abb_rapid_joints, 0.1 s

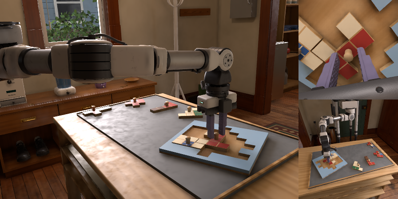R joints 74 93 -97 74 -85 84 -81, 733 -373 50, 0 0 -100, 99 -16 0, 32. Torso joints 635. Base. Camera 146 -862 382, 55 79 -28, 81 -59 -5
MoveAbsJ [73.8,92.8,-97.0,73.9,-85.2,83.8,-81.2], vmax, fine, tool0;
g_MoveTo 32.4;
Set_torso [634.5];
Set_base [0.0,0.0,0.0];

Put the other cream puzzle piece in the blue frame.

MoveAbsJ [73.7,94.4,-95.9,74.4,-84.0,85.3,-80.3], vmax, fine, tool0;
Set_base [-0.1,0.0,0.0];
